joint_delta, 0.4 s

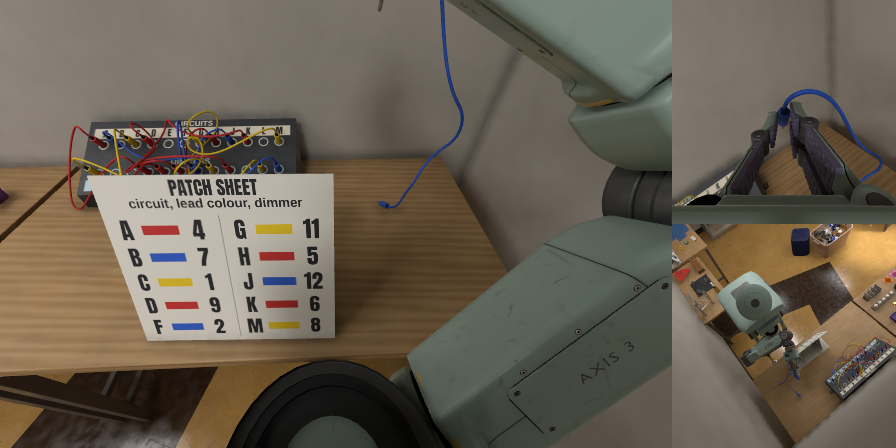R joints 69 119 -39 115 -115 104 86, 686 -78 1297, 87 -41 -29, -49 -82 -29, 15. Torso joints 582. Base. Head -2 47. Camera 236 -3 1312, 68 -2 -73, -3 -100 0

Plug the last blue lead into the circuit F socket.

R500501500500500501500486 B499511500
